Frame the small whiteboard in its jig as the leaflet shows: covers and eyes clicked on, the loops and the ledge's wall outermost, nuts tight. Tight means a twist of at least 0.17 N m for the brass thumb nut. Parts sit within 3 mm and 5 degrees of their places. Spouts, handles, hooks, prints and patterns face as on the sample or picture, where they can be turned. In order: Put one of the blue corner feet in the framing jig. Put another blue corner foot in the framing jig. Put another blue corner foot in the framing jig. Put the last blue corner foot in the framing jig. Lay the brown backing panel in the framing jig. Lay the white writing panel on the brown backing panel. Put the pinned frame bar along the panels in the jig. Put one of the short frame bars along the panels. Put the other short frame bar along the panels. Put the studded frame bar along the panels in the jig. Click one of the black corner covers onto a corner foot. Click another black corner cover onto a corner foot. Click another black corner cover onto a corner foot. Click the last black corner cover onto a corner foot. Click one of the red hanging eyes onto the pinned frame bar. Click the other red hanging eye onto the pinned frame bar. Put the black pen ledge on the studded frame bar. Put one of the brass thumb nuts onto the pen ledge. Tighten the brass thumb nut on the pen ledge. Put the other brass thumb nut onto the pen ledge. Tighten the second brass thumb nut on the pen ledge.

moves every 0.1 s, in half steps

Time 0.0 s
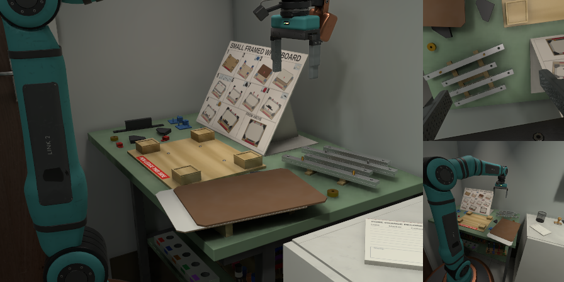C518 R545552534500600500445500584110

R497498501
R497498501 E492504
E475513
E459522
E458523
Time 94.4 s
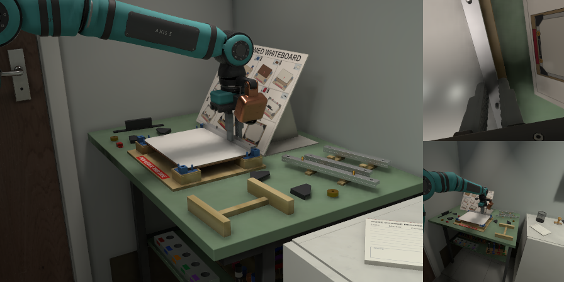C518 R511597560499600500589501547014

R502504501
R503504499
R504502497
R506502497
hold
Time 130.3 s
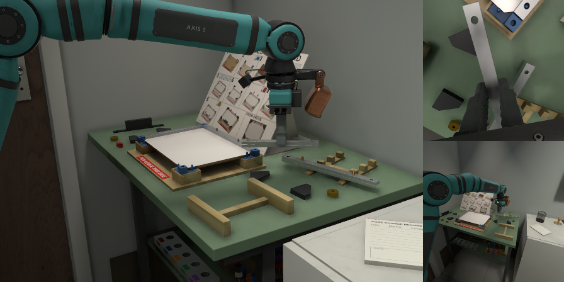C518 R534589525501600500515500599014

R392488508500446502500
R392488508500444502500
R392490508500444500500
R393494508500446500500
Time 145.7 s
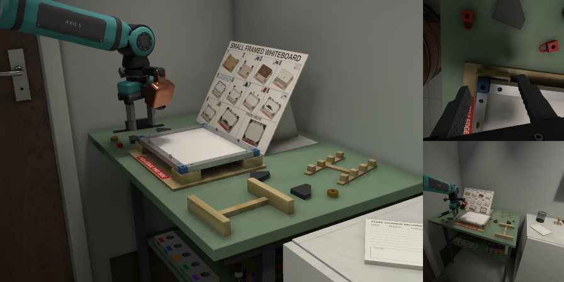C518 R448592582500600499565500576058

R443524623501470501500
R450532607503474500500
R463538578502480499500
R475540549502486499500
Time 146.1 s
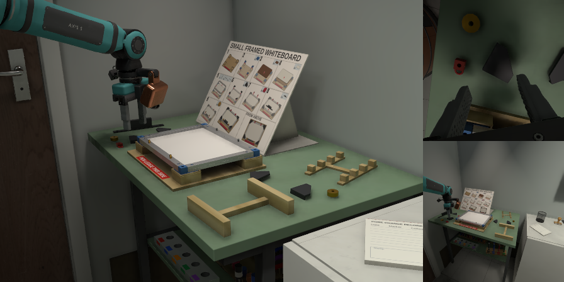C518 R441596597500600500555500584058

R486530523
hold
R498504501501498502500
hold
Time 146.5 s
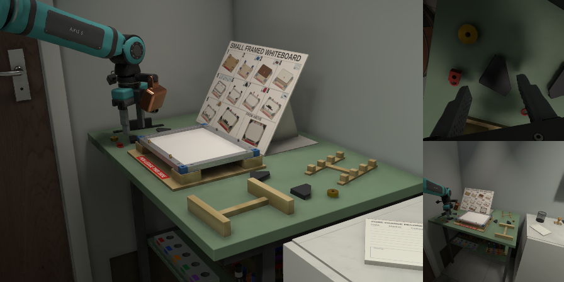C518 R439600600500600500551500586058

hold
hold
R499506498
R499516498
R499528498
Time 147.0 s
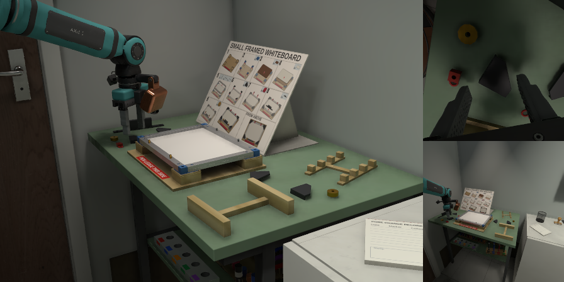C518 R440601600500600500551500586058

R499536498502498499500
R499536498
R499530498
R499518498500500500500
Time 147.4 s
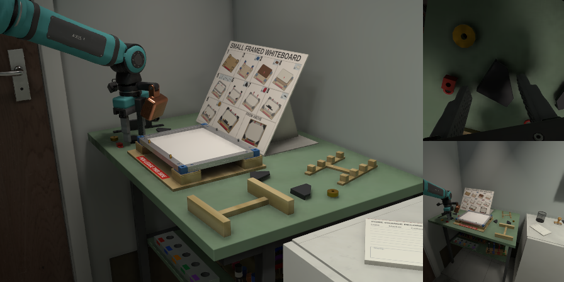C518 R439607600500600500551500586058

hold
hold
hold
hold
R499498498500500500460
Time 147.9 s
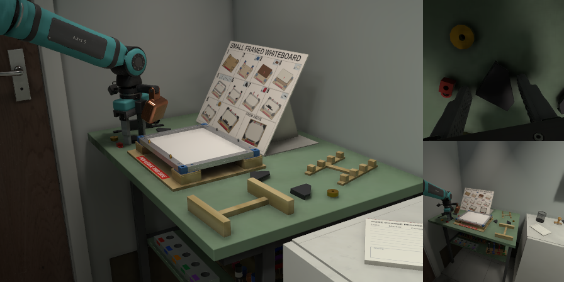C518 R440608600500600500551500586058

R499498498500500500460
R499498498500500500460
R499498498500500500490
R499498498500500500490
R499498498500500500490
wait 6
R501480497
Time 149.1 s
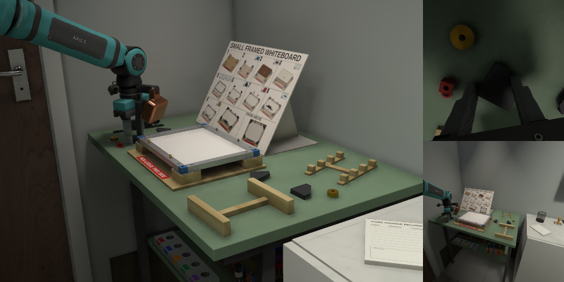C518 R439608600500600500551500586042

R501460495
R508440482500498500500
R515428463500496500500
R530430433500494500500
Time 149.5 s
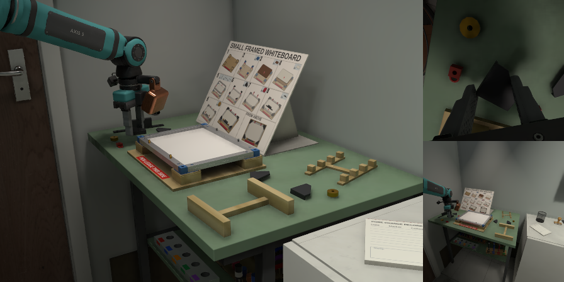C518 R441600598500600500550500587042

R544438405500492500500
R554450381500490500500
R561460370500490500500
R563470364499490498500
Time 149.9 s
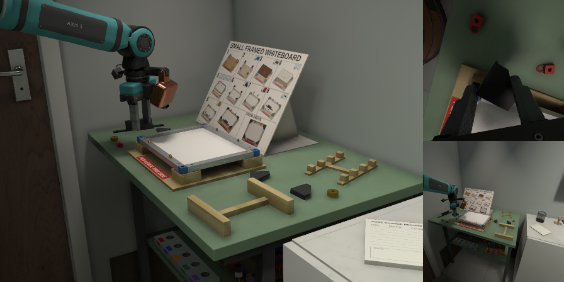C518 R449592581499600501545500589042

R563476361499490498500
R564482360499490498500
R563484360499490498500
R565484361497490499500
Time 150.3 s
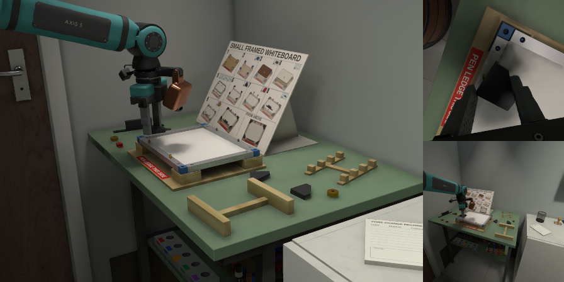C518 R459590560500600501541499591042

R564484361497490499500
R563484361497490499500
R564484360500490500500
R564488360500490500500
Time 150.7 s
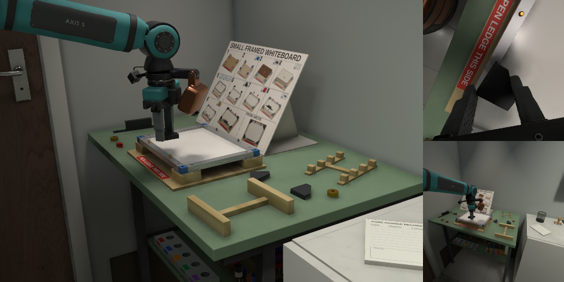C518 R469588539499600501536500593042

R562494364498490501500
R556510376497492499500
R547524396497492499500
R532536427
